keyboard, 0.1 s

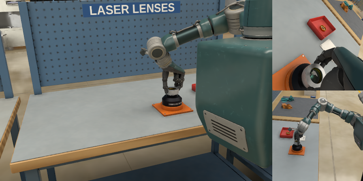R 146 336 1041, 1 100 0, 78 -1 62, 51, tips 15 13 124, 24 80 126, 6 80 125, -10 42 56, -22 42 51. Base. Camera 432, -1 31 95, 100 4 0

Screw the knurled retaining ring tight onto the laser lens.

> e12 x15
